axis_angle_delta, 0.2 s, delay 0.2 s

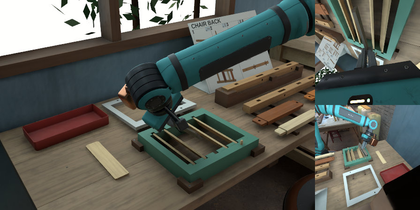R 720 32 117, -26 -60 -75, 57 53 -63, 6. Camera 754 812 575, 1 -89 -46, -100 0 -2

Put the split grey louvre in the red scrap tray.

position: 6.3 -4.4 0.3; rotation: -0.09 -0.01 1.00 20.5; gripper: 0.0
